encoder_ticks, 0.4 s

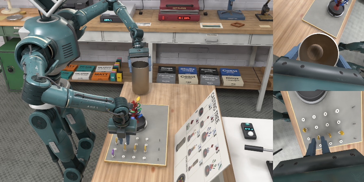R joints 101 67 -123 93 106 -63 -72, 447 -372 74, 0 21 -98, 100 0 0, 18. L joints 113 52 -131 111 -61 35 -37, 455 147 147, 14 -54 -83, -96 -26 1, 99. Torso joints 483. Base. Camera 631 -1253 866, -12 85 -52, 99 13 -2
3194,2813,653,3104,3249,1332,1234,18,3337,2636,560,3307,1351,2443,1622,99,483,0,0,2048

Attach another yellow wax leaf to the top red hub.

3186,2814,653,3105,3246,1342,1236,18,3342,2639,560,3310,1352,2446,1623,86,483,0,0,2048
